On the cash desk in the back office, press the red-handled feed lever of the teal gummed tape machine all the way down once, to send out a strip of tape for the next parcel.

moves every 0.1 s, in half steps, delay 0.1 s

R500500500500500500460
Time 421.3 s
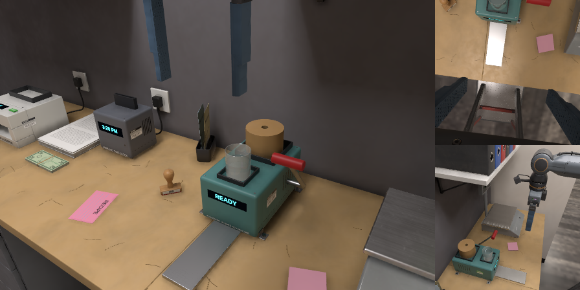C529 R494544370500600500583500444128e433482285

R504508502500494500460
R508518506500486500460
R514532513500478500500
R521544518500470500460
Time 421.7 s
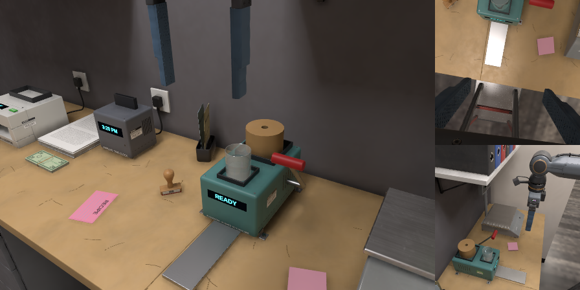C529 R496547371500600500587500451095e434483286

R524552519500464500460
R526552520500462500460
R525550522500464500460
R526550525500464500460
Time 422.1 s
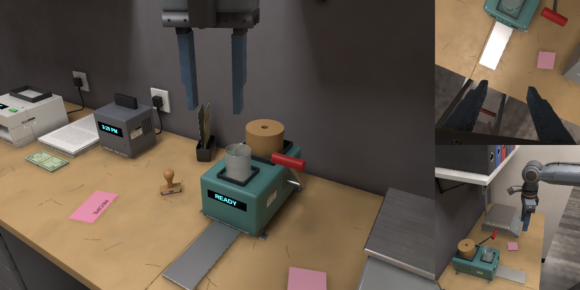C529 R501558375500600500597500476045e439485291

R529548524501464498465
R529548524501464498500
R531546524500464500500
R530546526500462500500
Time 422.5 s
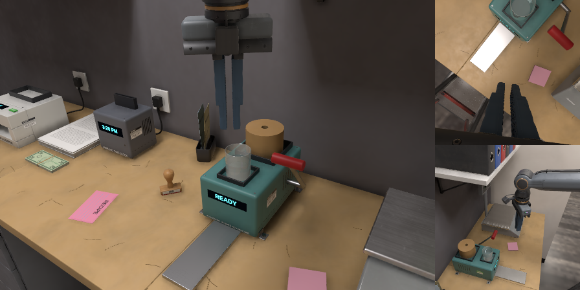C529 R507568381500600499600500502010e444489297

R532544527502462501500
R534542528503464499500
R536540529501464498500
R536538529500464500500
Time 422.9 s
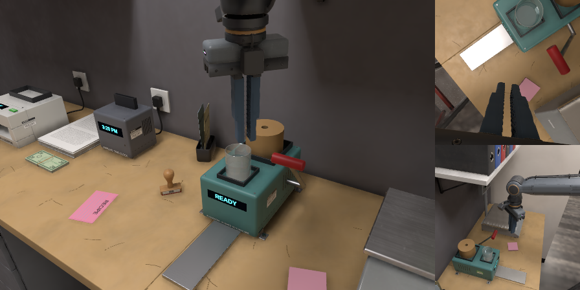C529 R514577386500600500596500529010e450494304

R537536531500464500500
R538536532500464500500
R539530535501462498500
R542528534501462498500
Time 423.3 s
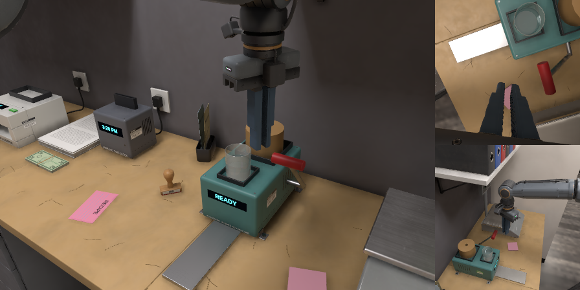C529 R522584393500600499584501554010e457501312

R542524534503464499500
R543522536502464501500
R544518534500466500500
R538512532500470500500
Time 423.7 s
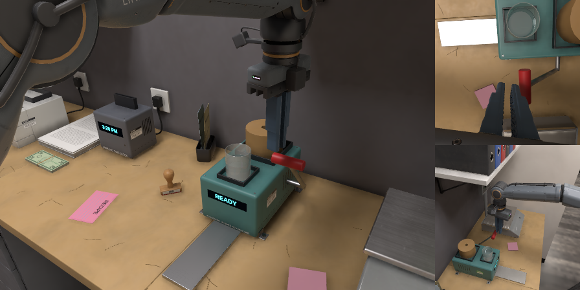C529 R531589400500600500567501574010e465511319

R531508524501476498500
R522504519501482498500
R512502512500490500500
hold
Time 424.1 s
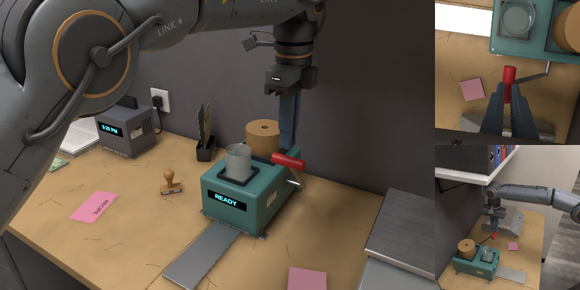C529 R536590404500600500557500582010e469518324

hold
hold
R500502500
R499518497
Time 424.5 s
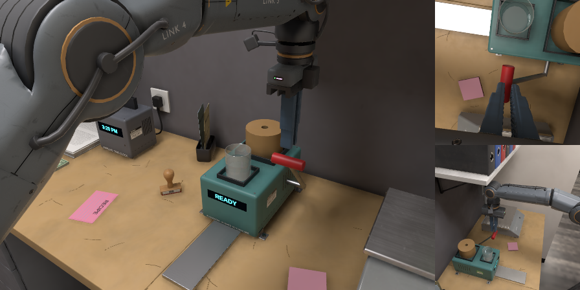C529 R536590405500600500556500583010e469518324

R500534496
R500542496
R498538495
R490534487
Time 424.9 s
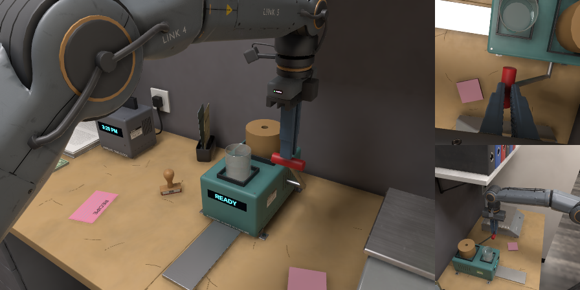C529 R536597404500600500557501582011e469518323

R485536480
R480550472
R477562468
R477574468
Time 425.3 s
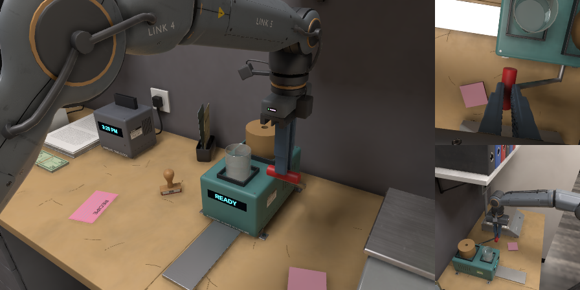C529 R532605398500600500556500583012e466512319

R480582472
R484586476
R488588482
R492588488
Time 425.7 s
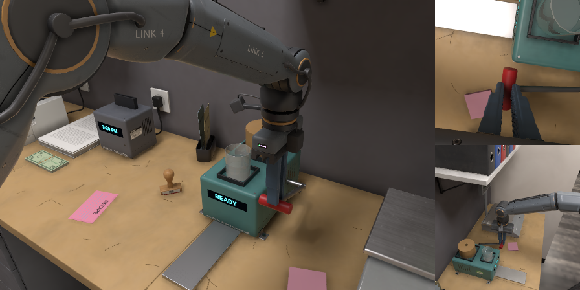C529 R528621392499600499556501583012e465510318

R494584493
R497574497
R500562500
R499544502
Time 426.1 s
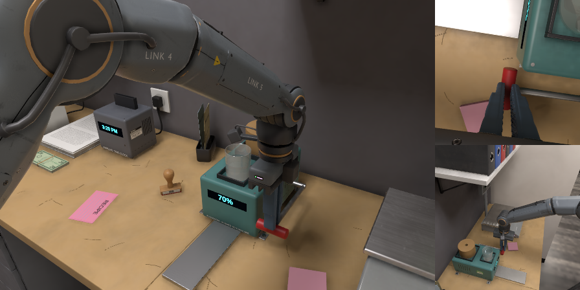C529 R527634391500600500556500583009e467513320

R500534500500500500500
hold
hold
hold
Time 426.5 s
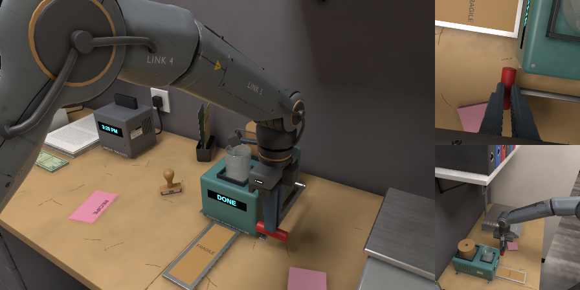C529 R527634391500600500556500583011e467514320

R498516499
R498496499
R501462503
R504430506
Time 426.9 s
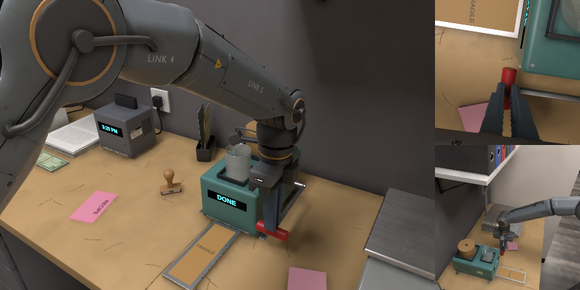C529 R527630391500600500556500583010e466512319

R509418515
R515416522
R520418530
R525422537
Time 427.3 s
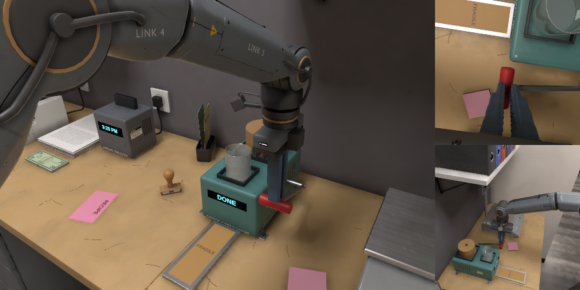C529 R530611395500600500556500583010e465510318

R527428542
R528436541
R518444528
R506444511500500500540
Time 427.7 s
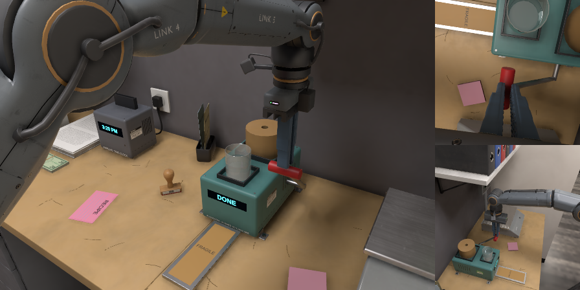C529 R535597403500600500556500583011e468517322

R483446484500500500540
R465452461500500500540
R448462438500500500540
R440474423500500500540
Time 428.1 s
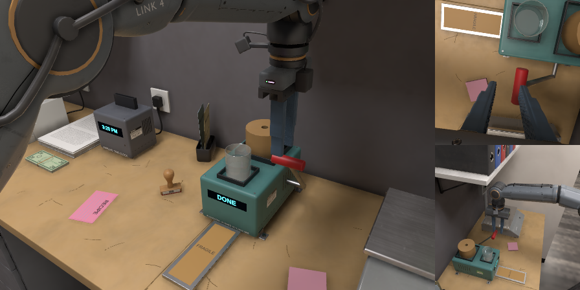C529 R529588396500600500556500583051e462506315

R432482416500500500540
R432488416500500500540
R437494424499500502540
R444498432497500501540
